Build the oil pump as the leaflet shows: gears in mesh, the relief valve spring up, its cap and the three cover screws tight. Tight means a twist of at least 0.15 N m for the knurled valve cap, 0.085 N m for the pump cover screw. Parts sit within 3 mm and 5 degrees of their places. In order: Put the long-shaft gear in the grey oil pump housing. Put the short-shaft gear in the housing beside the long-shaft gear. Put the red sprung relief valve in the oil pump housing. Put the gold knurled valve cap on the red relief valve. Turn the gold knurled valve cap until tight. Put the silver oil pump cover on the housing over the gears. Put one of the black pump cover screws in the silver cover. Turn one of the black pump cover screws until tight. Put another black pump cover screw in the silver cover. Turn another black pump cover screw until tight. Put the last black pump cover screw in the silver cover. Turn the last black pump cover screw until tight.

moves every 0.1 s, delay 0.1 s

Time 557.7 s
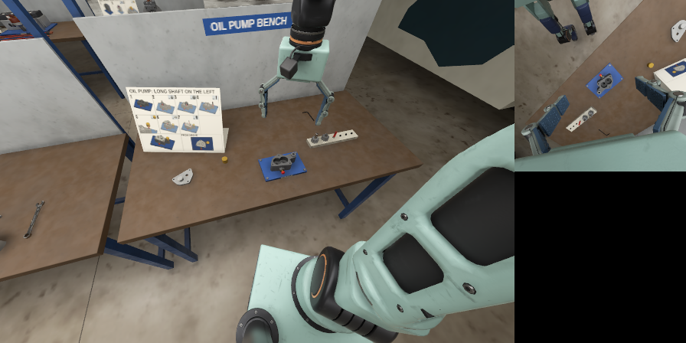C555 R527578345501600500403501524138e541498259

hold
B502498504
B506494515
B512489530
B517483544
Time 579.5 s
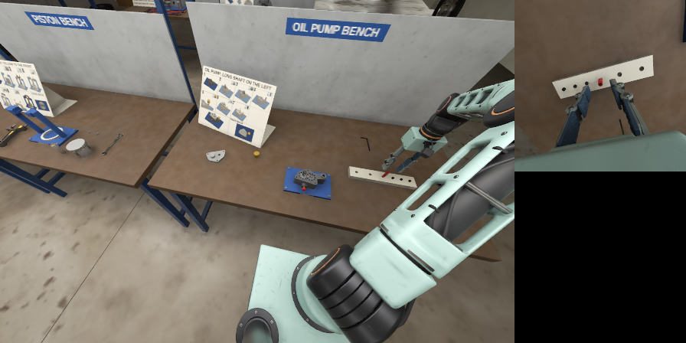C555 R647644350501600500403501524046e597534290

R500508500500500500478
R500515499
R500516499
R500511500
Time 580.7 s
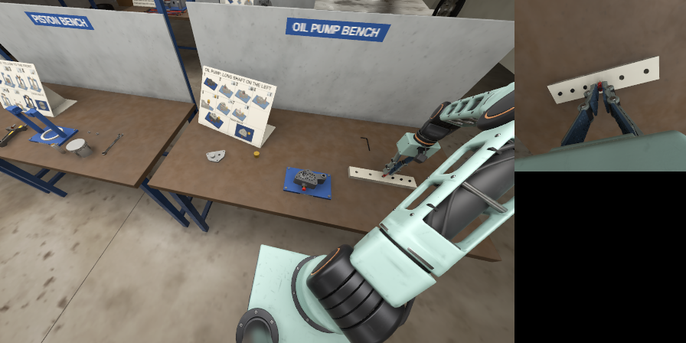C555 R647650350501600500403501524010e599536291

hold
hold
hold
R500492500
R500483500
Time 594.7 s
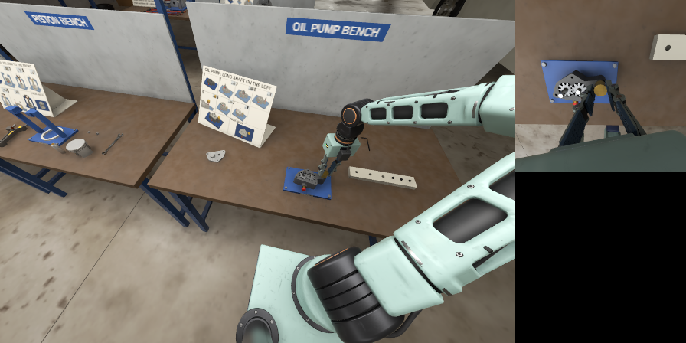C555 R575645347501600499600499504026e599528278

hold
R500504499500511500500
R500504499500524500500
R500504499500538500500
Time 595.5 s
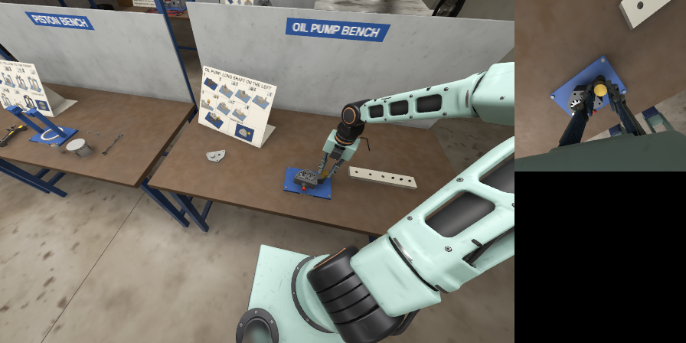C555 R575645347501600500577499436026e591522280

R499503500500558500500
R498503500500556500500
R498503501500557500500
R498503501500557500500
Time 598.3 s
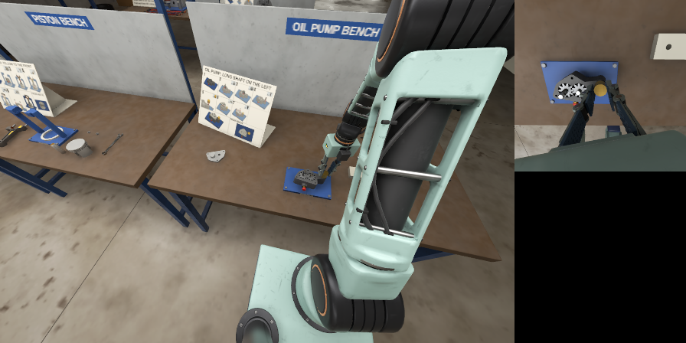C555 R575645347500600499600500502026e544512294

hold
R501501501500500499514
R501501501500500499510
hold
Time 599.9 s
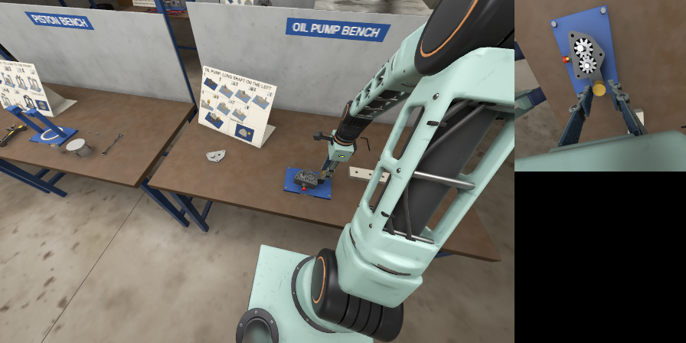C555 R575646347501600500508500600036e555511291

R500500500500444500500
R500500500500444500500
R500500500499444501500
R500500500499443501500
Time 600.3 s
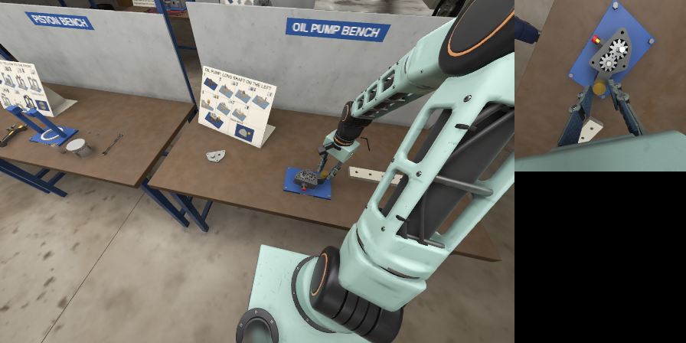C555 R575646347501600500430501572036e560511289

R500500500500443500500
R500500500500444500500e518503494
R500500500499443500500
R501501500499444500500
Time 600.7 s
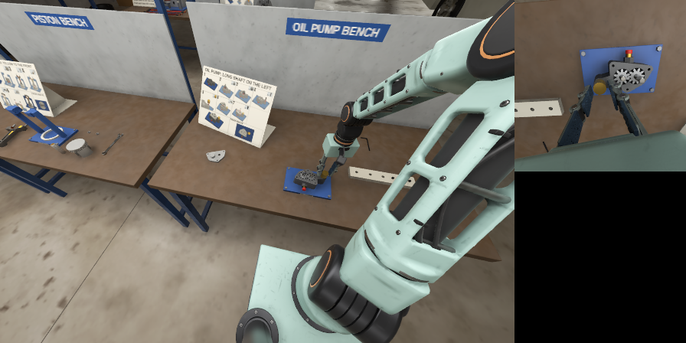C555 R575646347501600500400501504036e567512287

R499500500500443501500
R499500500500443501500
R500500500500444500500
R500500500500444500500
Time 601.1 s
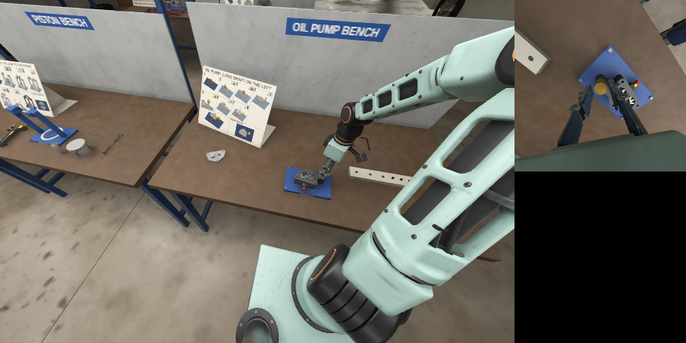C555 R575646347501600500440500420036e575514285

R500500499499444501500
R500500500500444501500e523510494
R500500500500443500500
R500500500500443500500
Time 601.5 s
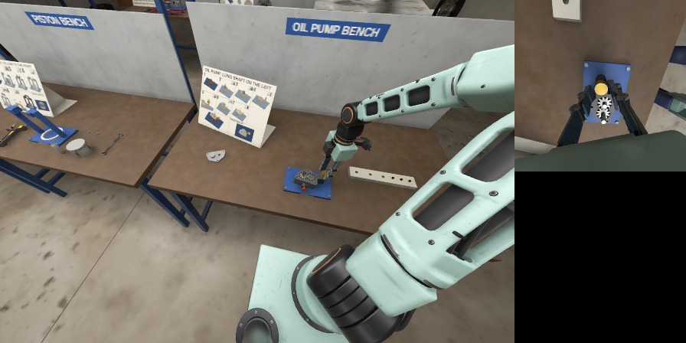C555 R575646347501600500522500402036e583518282

R500500500500444500500
R500501500500445501500
R500501500500444501500
R500500500500446500500e522516495
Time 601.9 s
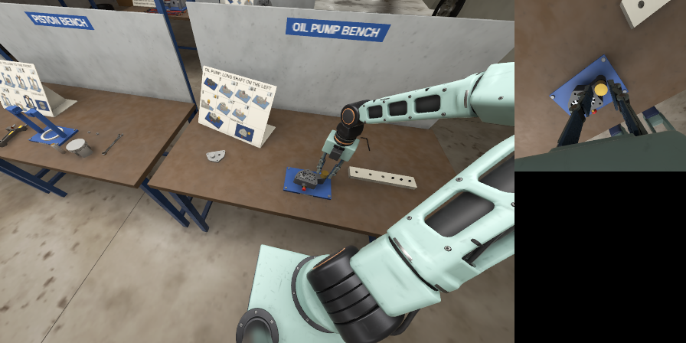C555 R575646347501600500583499444036e592522280

R500500500500459500500
R500500500500475500464
R500500500500488500500
hold
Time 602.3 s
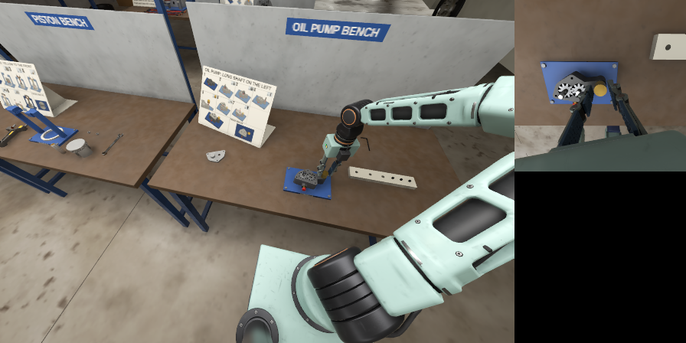C555 R575646347501600500600499505029e599528278

hold
hold
hold
R500500500500502500500
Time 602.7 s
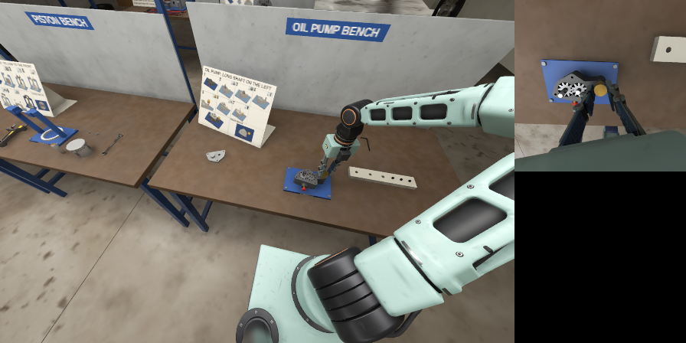C555 R575646347501600500600499506026e599528278

R500500500500511500500
R500500500500522500500
R500500500500537500500
R500500500500550500500
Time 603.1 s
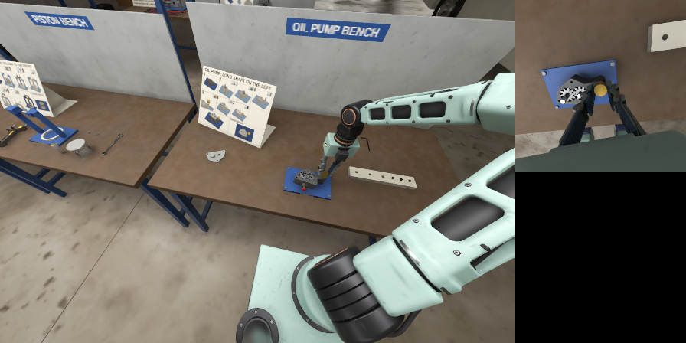C555 R575646347501600500598499482026e598526278

R499501500500555500500
R499501500500555500500
R498501500500556500500e481489505
R498501501500556500500
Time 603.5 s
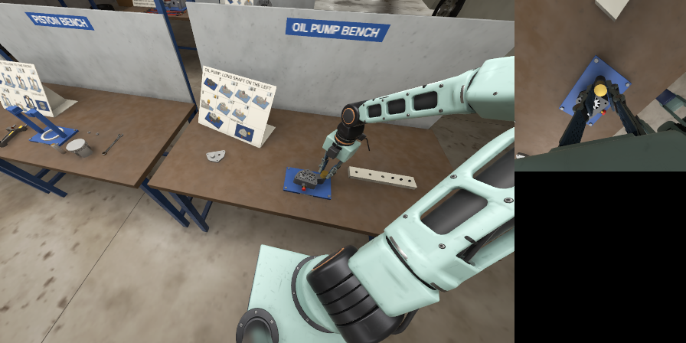C555 R575646347501600500553499415026e589520281

R498501501500556500500
R498501501500556499500
R498501502500556499500
R498501502500555500500
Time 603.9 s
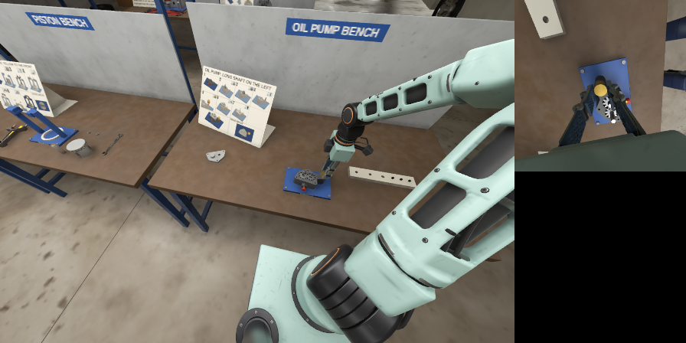C555 R575646346501600499471500404026e580516283

R498501503500555500500
R498501503501556500500e484496505
R498501504501555500500
R499500504501555500500
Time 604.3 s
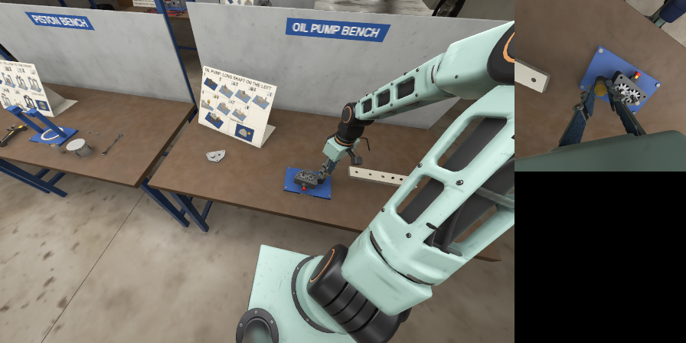C555 R575646346501600499409500459026e572513285

R499500504501555499500
R499501504501556499500
R500500504501556499500
R500500504501555499500
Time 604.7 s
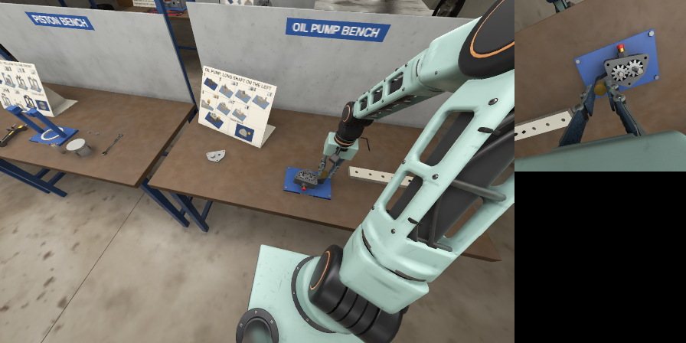C555 R575646346500600499409501541026e565512288

R501500504501556499500e487499505
R501500504500556498500e487500505
R502500503500556498500
R502500503501556498500
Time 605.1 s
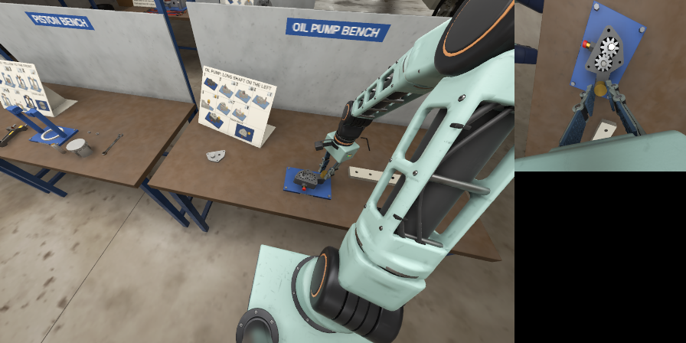C555 R574646346500600499470501596026e559511289

R502500502501556499500
R502500502501555499500
R502500502500556499500
R502500501500556499500
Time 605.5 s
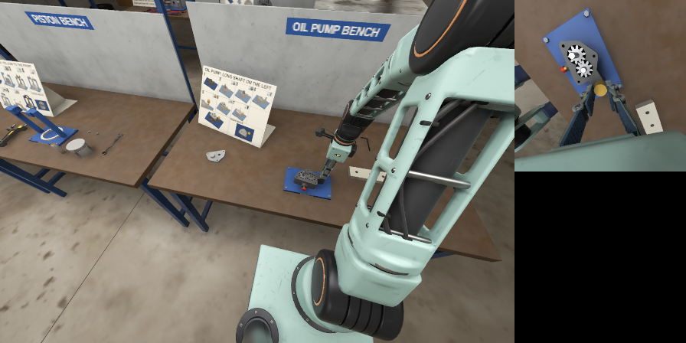C555 R574646346500600499552501585026e553511291

R502500501500556498500
R501500500500553498500
R501500500500543499500
R501500500500529499500
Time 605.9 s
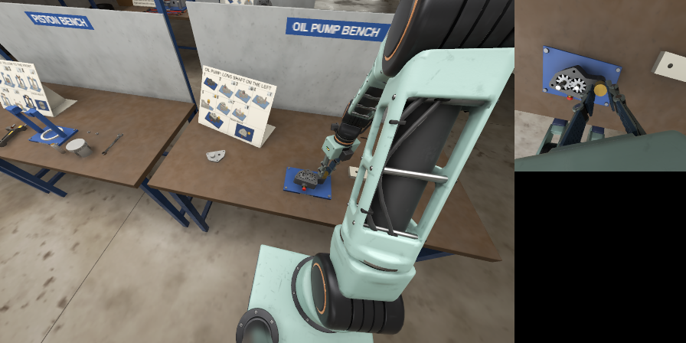C555 R575646346500600499598500520026e546512294

R500500500500515499500
R500500500500505499500
hold
hold
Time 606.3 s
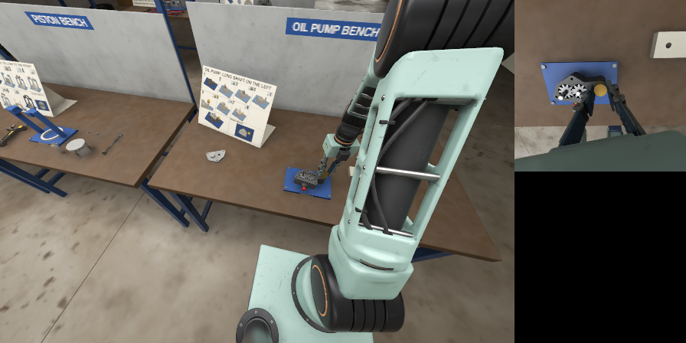C555 R575646347500600499600500500026e544512294

R500500500500500499515
R500500500500500499510
hold
hold
R500500500500495500500
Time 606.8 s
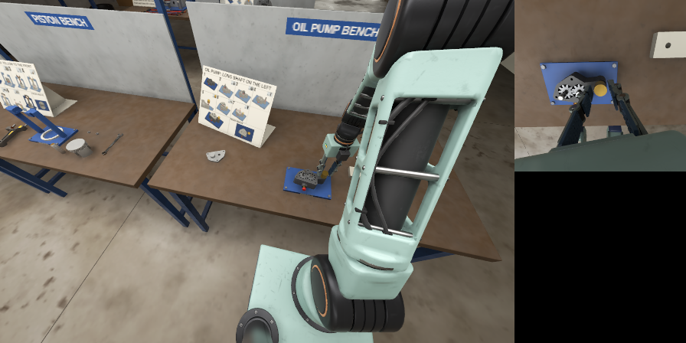C555 R575646347501600499600499500036e544512294

R500500500500487500500
R500500500500474500500e511498497
R500500500500458500500
R501500500500447500500
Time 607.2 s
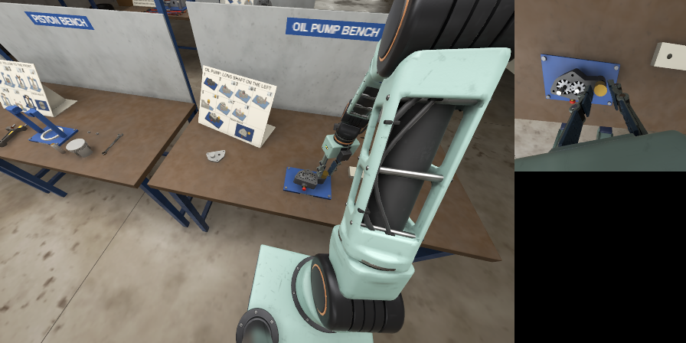C555 R575646347501600499598499522036e546512294

R500500499499443500500
R500500500499443501500
R500500500500444501500
R500500500500444501500
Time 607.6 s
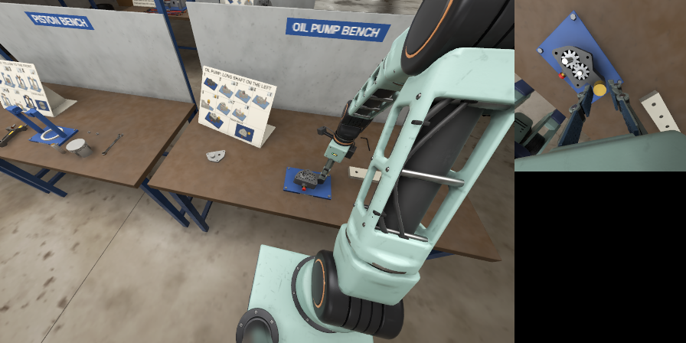C555 R575646346501600499558500581036e552511292

R500500500500443500500
R500500500500443500500
R500500500499444500500
R500500500499444501500
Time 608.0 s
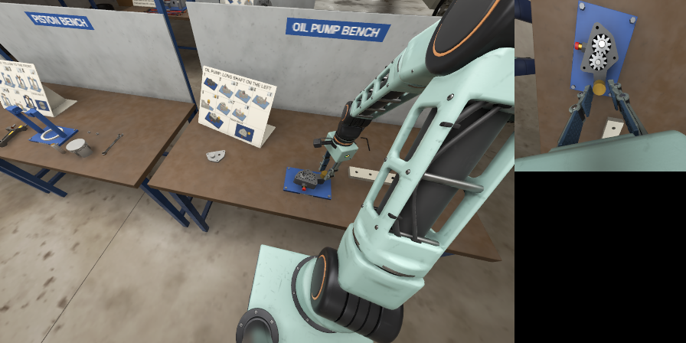C555 R575646347501600500466501594036e558511290

R500500500500444501500e519502494
R500500500500443501500
R500500500500444500500
R500501500500444500500
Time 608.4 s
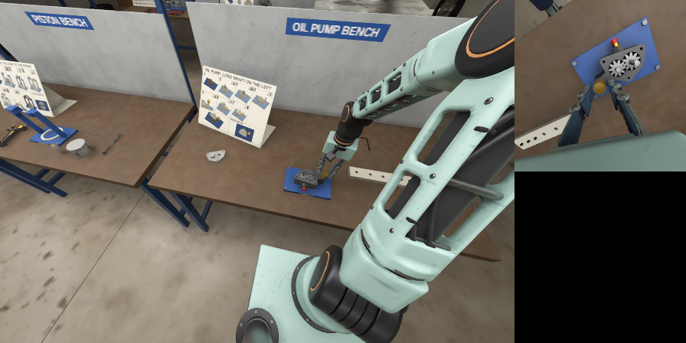C555 R575646347501600500406501535036e565512288

R500501500500444500500
R500500500499444500500
R500500500499444500500
R500500500500444501500
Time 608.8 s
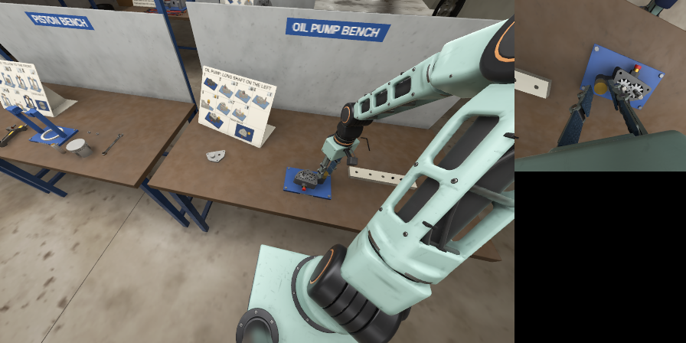C555 R575646347501600500412501452036e572513286

R500500500500444501500e522507493
R500500500500443500500
R500500500500443500500
R499500500499443500500
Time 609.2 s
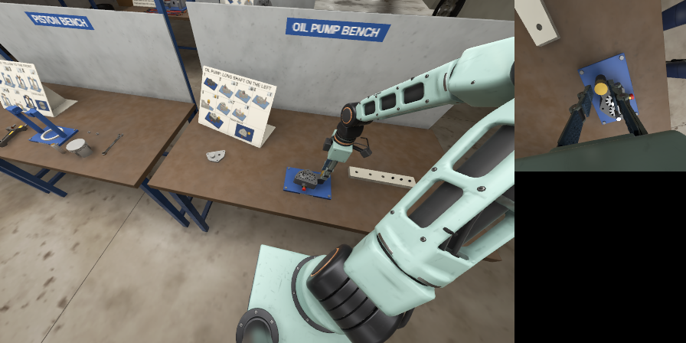C555 R575646347501600500479500402036e580516283

R500500500500444500500
R500501500500444501500
R500500499500443501500
R501500500500444500500e524516495
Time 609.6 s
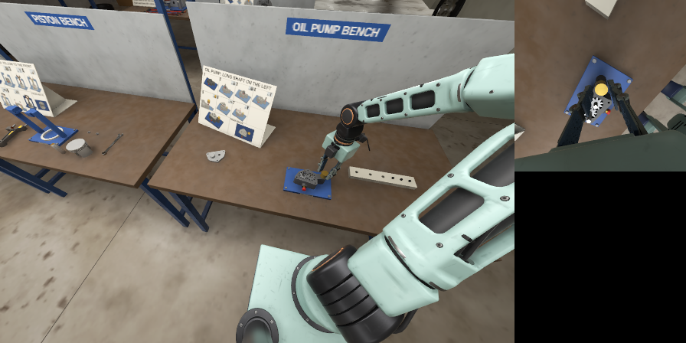C555 R575646347501600500561499421036e589521281

R500500500500443500500
R500501500500452500500
R500500500500467500500
R500500500500482500464
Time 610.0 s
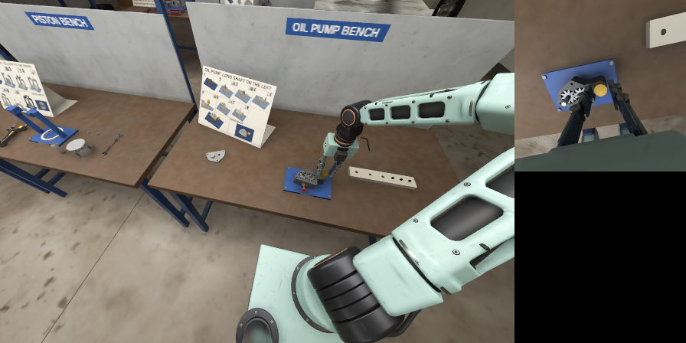C555 R575646347501600500599499490036e598527278

hold
hold
hold
hold
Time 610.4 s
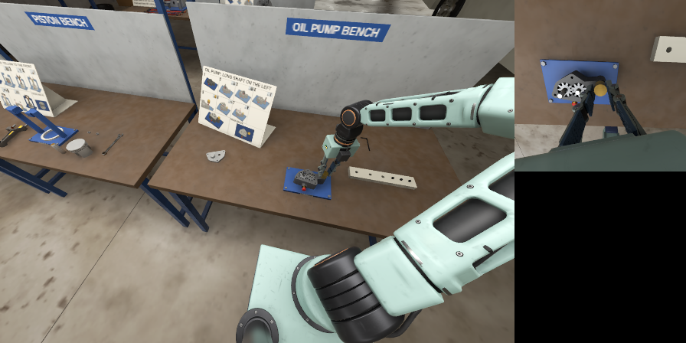C555 R575646347501600500600499506027e600528278

hold
R500500500499506500500
R500500500500516500500
R500500500500529500500
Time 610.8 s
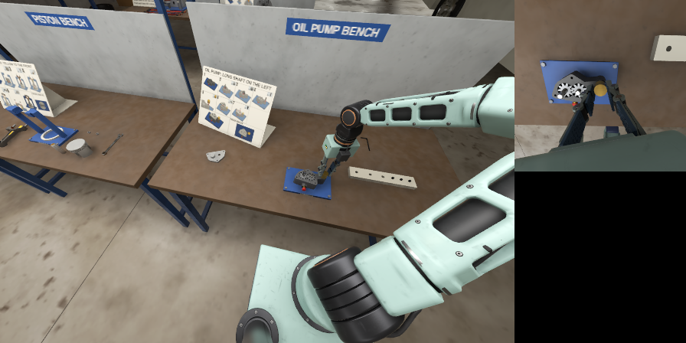C555 R575646347501600499600499502026e599528278

R500500500500544500500
R499500500500553500500
R499500500500556500500
R499500500500555500500
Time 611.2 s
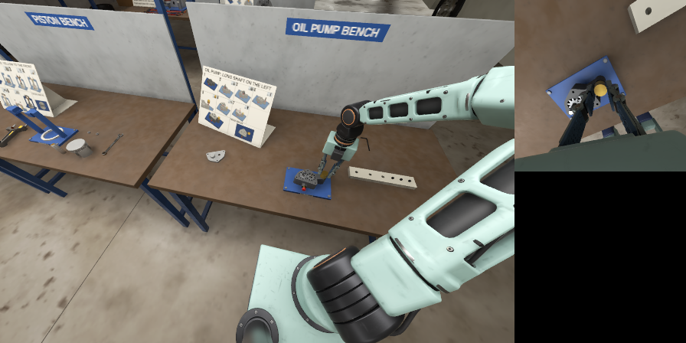C555 R575646347501600500583499444026e593523280

R498500500500555500500e481490505
R498500501500556499500
R498500501500555499500
R498500502500555500500
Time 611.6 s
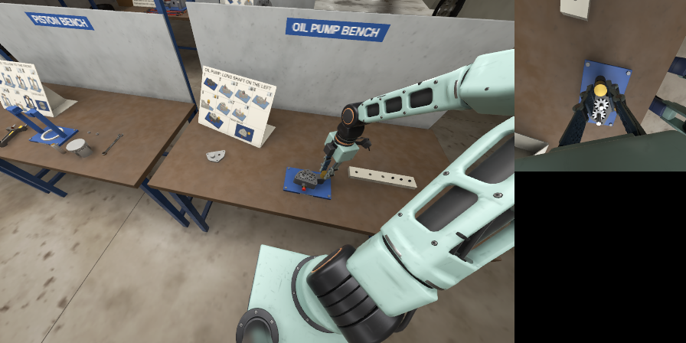C555 R575646346501600499513499401026e584518282

R498500502500555500500
R498500502501556499500
R498500503500556499500
R498500503501556500500e486497505
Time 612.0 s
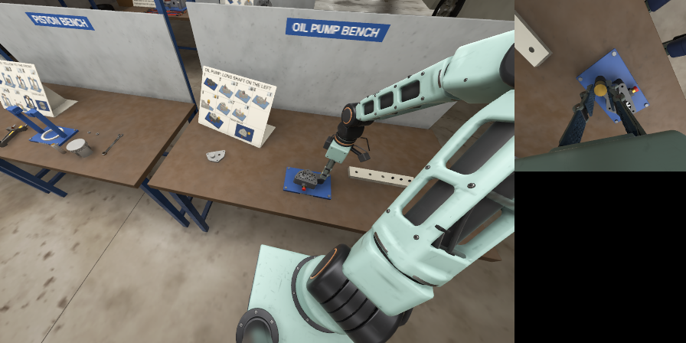C555 R575646346501600499434500425026e575514285

R499500503501555500500
R499500504501555500500
R499500504501556499500
R500500504501555499500
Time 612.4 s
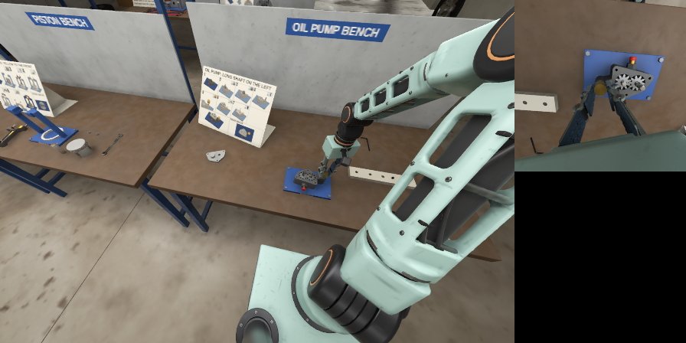C555 R575646346500600499400500500026e568513287

R500500504501556499500
R501500504501555499500
R501500503501555498500
R501500503501555498500
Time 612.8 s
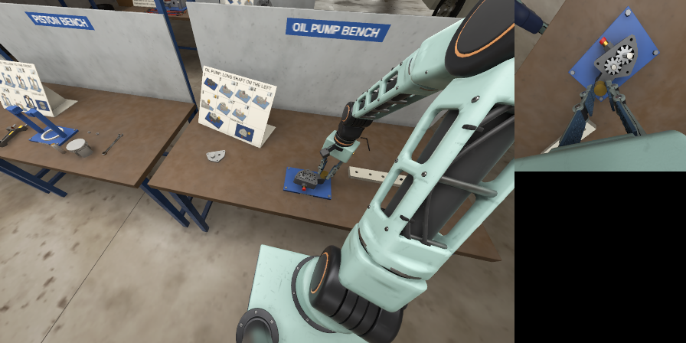C555 R574646346500600499434501575026e562512289

R501500503500557499500
R502500503500556499500e488500505
R502500502500555499500
R502500502500555499500
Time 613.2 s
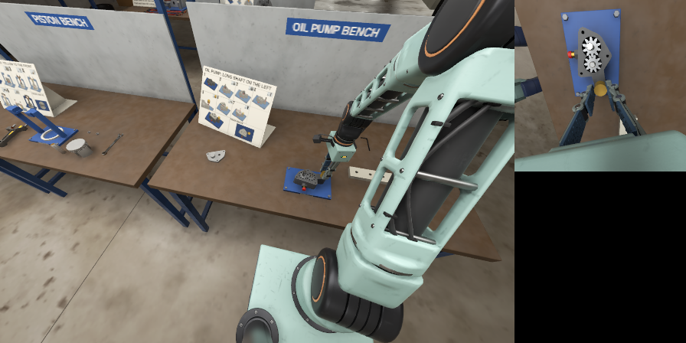C555 R574646346500600499513501599026e555511291

R502500501500555498500
R502500501500556498500
R501500501500556499500
R501500500500548499500
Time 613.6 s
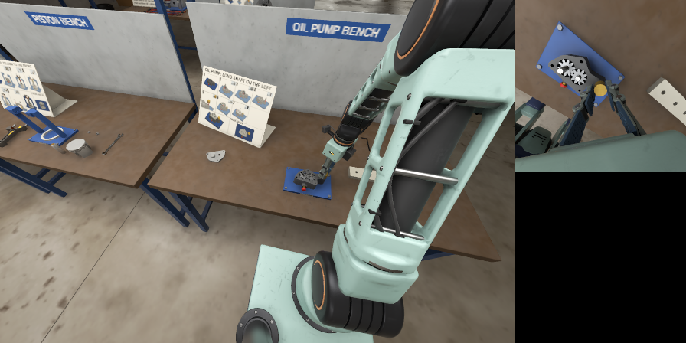C555 R574646346500600499577500564026e549512293

R501500500500537499500
R501500500500522499500
R500500500500509499500
hold
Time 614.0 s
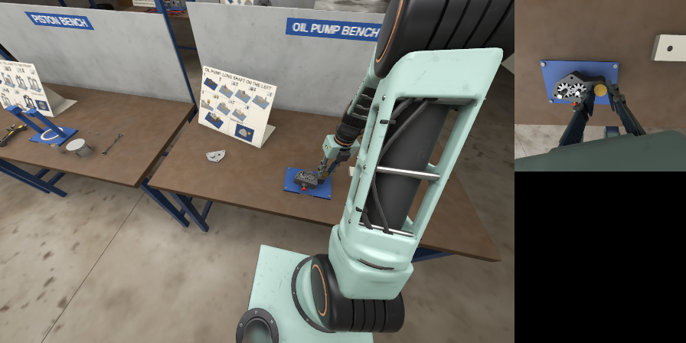C555 R575646346500600499600500505026e544512295

hold
R500500500500500499515
R500500500500500499510
hold
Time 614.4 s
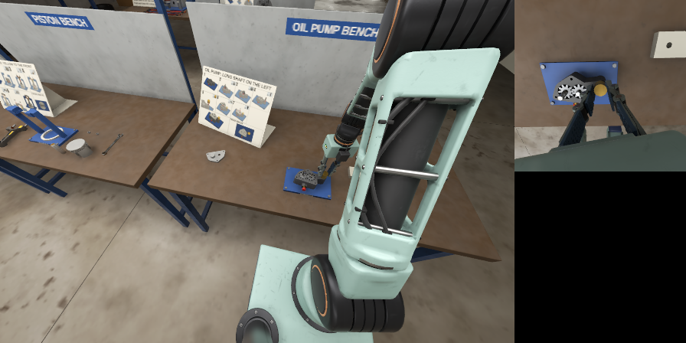C555 R575646347500600499600500500029e544513295

hold
R500500500500498500500
R500500500500491500500
R500500500500482500500
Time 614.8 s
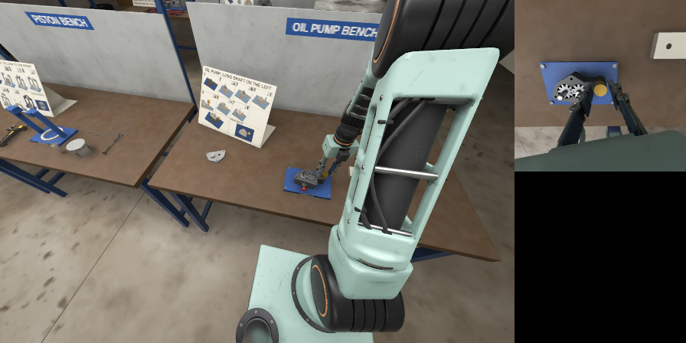C555 R575646347501600499600499504036e544512295

R500500500500466500500e513498495
R500500500500451500500
R501500499500445501500
R500500500499443501500
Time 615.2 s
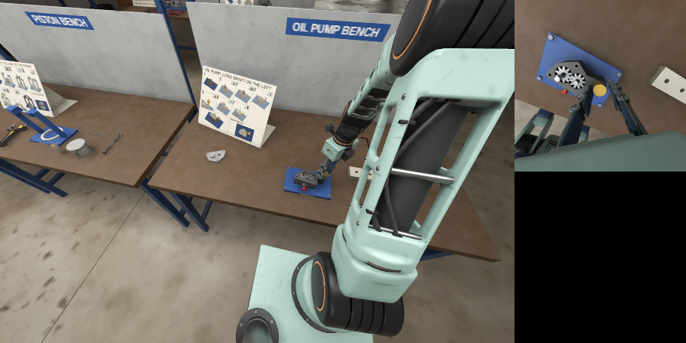C555 R575646347501600500581499558036e548512293

R500500500499443500500
R500500500500443500500
R500500500500444501500
R500500500500444501500
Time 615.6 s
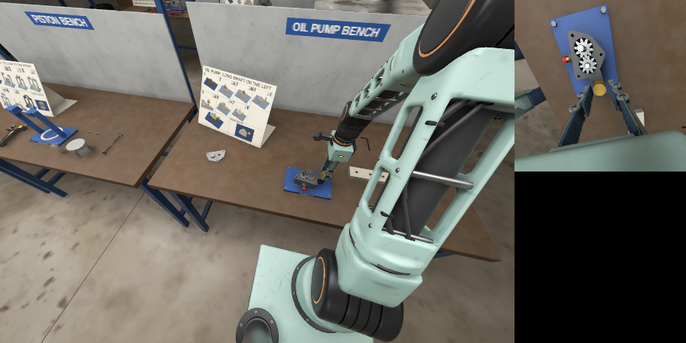C555 R575646346501600499508501600036e554511291

R500500501500444500500
R500500500500444500500
R500500500499443500500
R500500500499444501500e518503495
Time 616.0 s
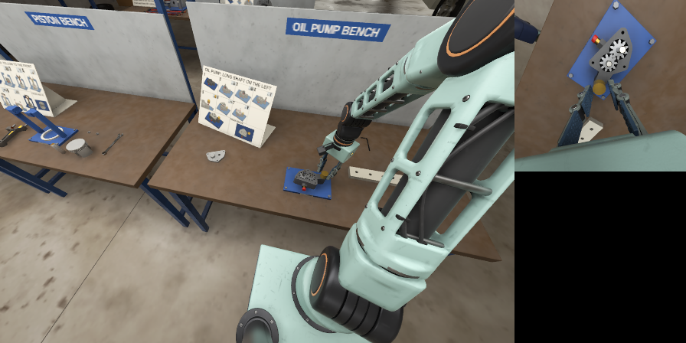C555 R575646347501600500430501572036e560512289

R500500500500443501500
R500500500500443500500
R499500500500444500500
R500500500499444500500
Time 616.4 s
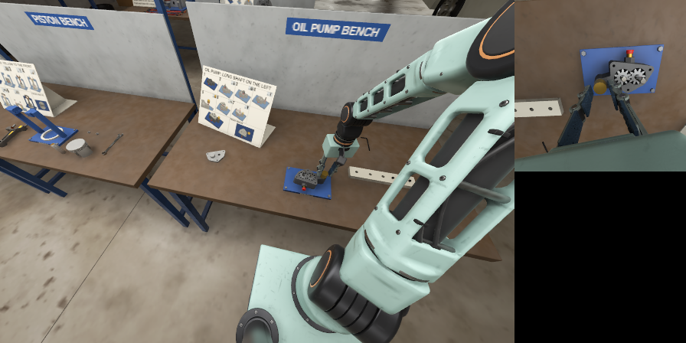C555 R575646347501600500400501493036e567512287

R501500500499444500500
R500500500500444501500e521506495
R499501500500443501500
R500500500500444500500
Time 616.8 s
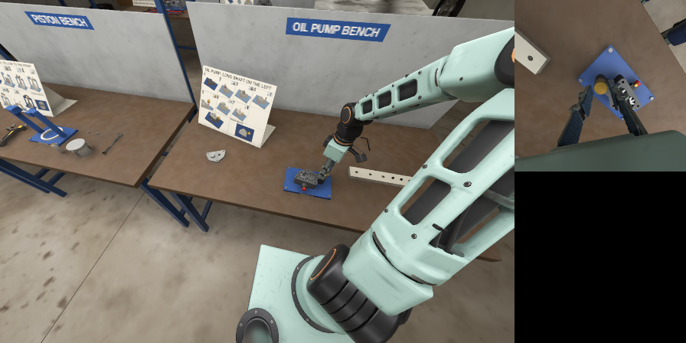C555 R575646347501600500432500427036e575514285

R500500500500444500500
R500500500500443500500
R500501500499444501500e523512495
R500500500499443501500
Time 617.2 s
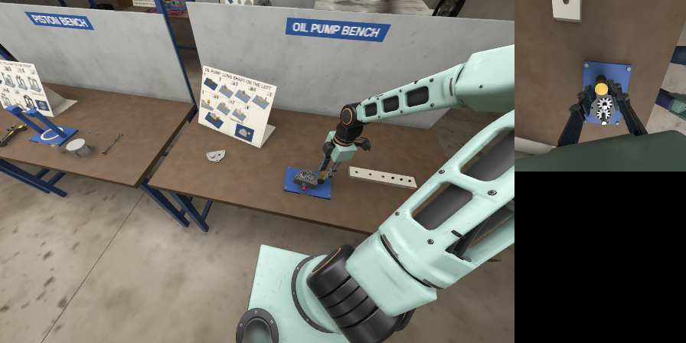C555 R575646347501600500522500402036e583518282

R501500500500443500500
R500500500500444500500
R499501500500443501500
R500501500500446501500e523516495
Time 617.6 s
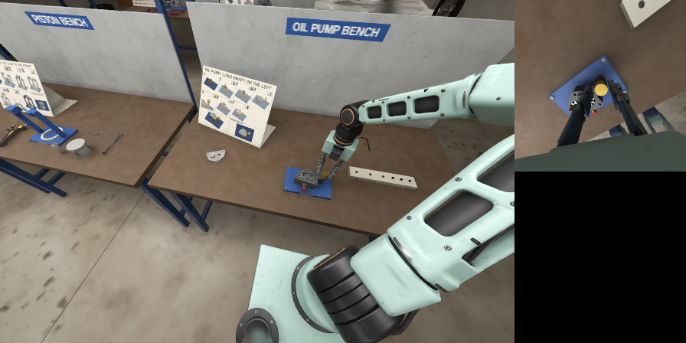C555 R575646347501600499588499453036e593523280

R500500500500460500500
R500500500500475500464
R500500500500488500500
hold
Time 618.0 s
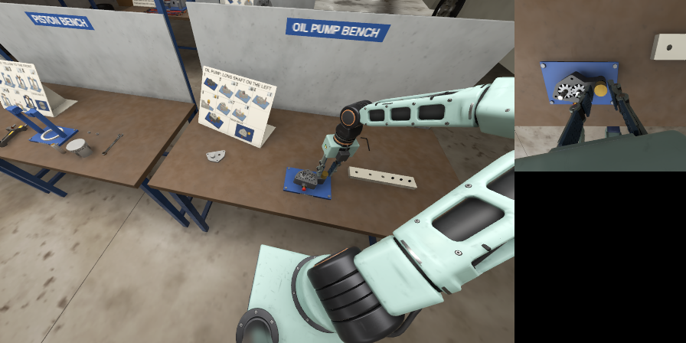C555 R575647347501600499600499505031e600528279

R500500500500500500500
R500500500500500500500
hold
R500500500500502500500
